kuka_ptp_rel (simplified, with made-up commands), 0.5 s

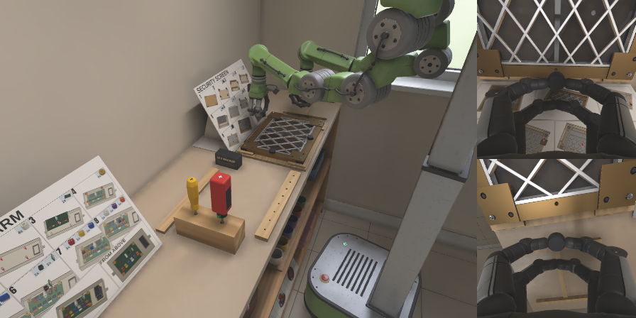R joints 1 -18 80 37 43 -123 37, 500 -200 70, 0 0 -100, 100 9 0, 19, tips 19 -17 130, 18 18 131, -18 5 129, -18 -5 130. L joints -16 19 45 38 134 129 72, 587 52 96, 0 0 -100, -20 98 0, 20, tips 19 17 131, 18 -19 131, -18 -6 130, -18 6 131. Torso joints 790. Base. Camera -83 1040 676, 52 -65 -56, -79 -61 -3

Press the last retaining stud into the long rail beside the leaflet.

R: PTP_REL {A1 -0.05, A2 -0.42, A3 0.31, A4 0.23, A5 0.03, A6 -0.08, A7 0.09}
R: GRIP(5.0)
L: PTP_REL {A1 0.11, A2 -0.51, A3 -0.08, A4 0.46, A5 0.20, A6 -0.32, A7 0.10}
L: GRIP(4.9)
SET_base({forward 1.0, left -1.1, turn_left -0.05})
